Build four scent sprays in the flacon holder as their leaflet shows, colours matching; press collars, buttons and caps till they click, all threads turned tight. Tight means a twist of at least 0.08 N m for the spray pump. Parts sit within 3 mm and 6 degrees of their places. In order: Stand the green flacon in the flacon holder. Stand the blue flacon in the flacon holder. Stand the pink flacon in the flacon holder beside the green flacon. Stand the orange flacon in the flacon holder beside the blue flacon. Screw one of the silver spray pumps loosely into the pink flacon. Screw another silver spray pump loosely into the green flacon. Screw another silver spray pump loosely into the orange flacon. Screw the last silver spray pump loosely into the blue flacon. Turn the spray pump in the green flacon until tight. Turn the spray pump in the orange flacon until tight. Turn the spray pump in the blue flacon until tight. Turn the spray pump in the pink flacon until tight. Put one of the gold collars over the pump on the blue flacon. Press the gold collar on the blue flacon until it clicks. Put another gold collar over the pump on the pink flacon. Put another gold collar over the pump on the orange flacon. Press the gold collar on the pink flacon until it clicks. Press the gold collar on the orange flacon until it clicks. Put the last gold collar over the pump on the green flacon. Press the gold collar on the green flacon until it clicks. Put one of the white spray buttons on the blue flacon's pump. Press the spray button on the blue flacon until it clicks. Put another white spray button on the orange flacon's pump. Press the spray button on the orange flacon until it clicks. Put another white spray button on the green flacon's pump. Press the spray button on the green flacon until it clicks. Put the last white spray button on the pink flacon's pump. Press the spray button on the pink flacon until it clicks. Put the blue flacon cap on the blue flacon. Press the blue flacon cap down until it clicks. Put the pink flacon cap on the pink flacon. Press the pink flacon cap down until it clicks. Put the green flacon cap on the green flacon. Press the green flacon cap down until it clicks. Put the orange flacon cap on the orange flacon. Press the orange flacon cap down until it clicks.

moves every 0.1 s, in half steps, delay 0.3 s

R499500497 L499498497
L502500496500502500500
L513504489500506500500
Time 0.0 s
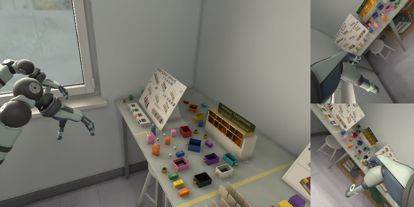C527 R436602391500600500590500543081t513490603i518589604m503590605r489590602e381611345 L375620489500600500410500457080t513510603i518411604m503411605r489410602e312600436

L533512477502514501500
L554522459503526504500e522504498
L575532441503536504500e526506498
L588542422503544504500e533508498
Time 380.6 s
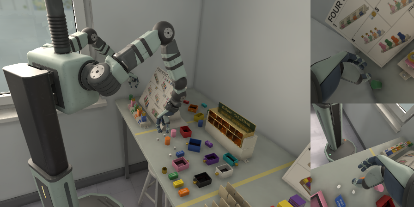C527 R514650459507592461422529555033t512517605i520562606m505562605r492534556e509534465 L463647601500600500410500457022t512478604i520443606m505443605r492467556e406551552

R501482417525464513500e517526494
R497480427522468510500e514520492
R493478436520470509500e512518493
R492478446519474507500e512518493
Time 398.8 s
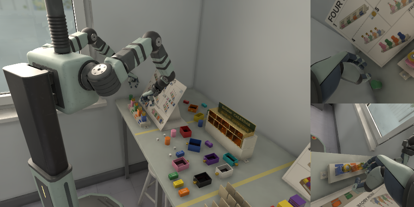C527 R494648525500600500416500555017t514519590i514561591m505536563r491534555e498542484 L463647601500600500410500457022t512478604i520443606m505443605r492467556e406551552

R558504412500540500500t501504500
R556506416499538498500t500501500i500499500
R546522429499532498500t500503499i501495499m500500498r500500499
R535542446500524500500t500501500i500499500m500501500r501500500
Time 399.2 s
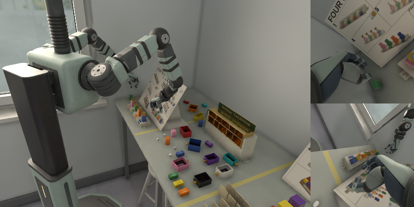C527 R507648506500600501436499577016t514518591i514557591m505536563r491534555e507539472 L463647601500600500410500457022t512478604i520443606m505443605r492467556e406551552

R519558467498514501500t500502499i500499499
R507564489t500501500i499502500m500500501r500500501
R499558498
R497548499
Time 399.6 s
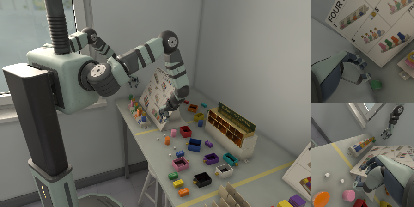C527 R516655493500600500454499589012t514521590i515555591m505537562r492534555e515545465 L463646601500600500410500457022t512478605i520443606m505443605r492467556e406551552

R496528500
hold
hold
R496498498
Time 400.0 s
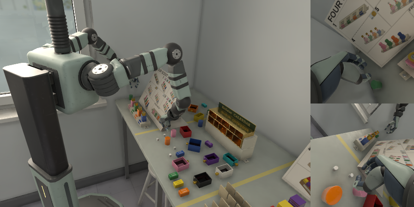C527 R517667492499600499455500589012t514522590i514556591m505537563r491534556e518555466 L463647601500600500410500457022t512478605i520443606m505443605r492467556e406551552

hold
hold
hold
hold
R498498501
